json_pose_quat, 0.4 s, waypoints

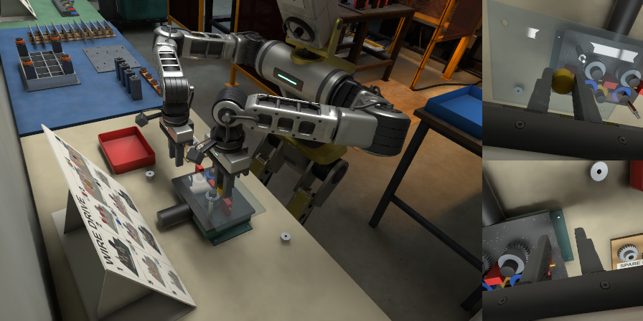R 471 -48 928, 1 0 -100, -15 -99 0, 31. L 487 174 995, 0 0 -100, -15 -99 0, 25. Base. Camera 857 584 1517, -56 -55 -62, -75 65 10
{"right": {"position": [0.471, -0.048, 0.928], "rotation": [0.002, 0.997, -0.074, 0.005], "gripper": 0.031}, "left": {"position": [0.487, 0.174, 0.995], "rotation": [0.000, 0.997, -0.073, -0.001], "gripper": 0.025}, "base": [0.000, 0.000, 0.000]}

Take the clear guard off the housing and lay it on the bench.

{"right": {"position": [0.418, 0.041, 0.956], "rotation": [0.002, 0.997, -0.074, 0.003]}, "left": {"position": [0.536, 0.271, 0.950], "rotation": [-0.001, 0.997, -0.073, 0.000], "gripper": 0.000}}
